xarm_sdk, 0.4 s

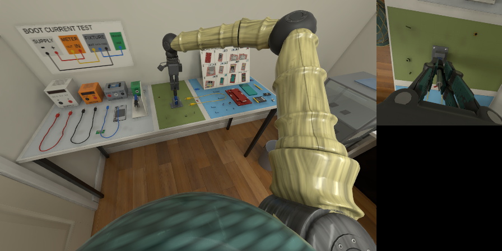R 847 -171 946, 0 0 -100, 98 -18 0, 16. Base. Camera 126 -25 1372, 65 -21 -73, -31 -95 0
arm.set_servo_cartesian([846.9, -171.1, 946.2, -179.9, -0.1, 79.6])
arm.set_gripper_position(125)
base.move(0.0, 0.0, 0.0)

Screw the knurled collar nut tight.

arm.set_servo_cartesian([846.2, -171.1, 946.9, -179.9, 0.3, 31.0])
arm.set_gripper_position(0)
base.move(-0.2, 0.0, 0.0)
